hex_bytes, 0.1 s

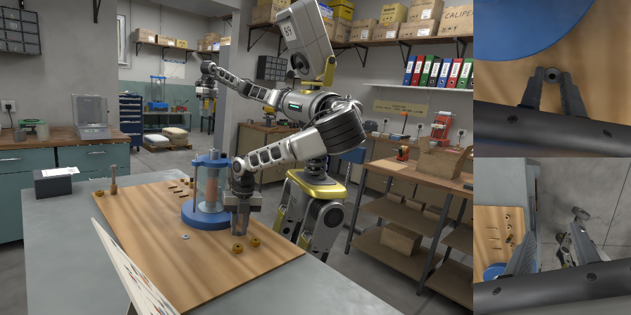R -134 151 1314, 0 100 0, 59 0 80, 47. L 44 430 738, 0 100 0, 99 0 14, 22. Base. Camera 1301, 2 26 96, 100 -9 0

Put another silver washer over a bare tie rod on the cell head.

80080080080080080093A8027FD7E2800800800FFC800800800
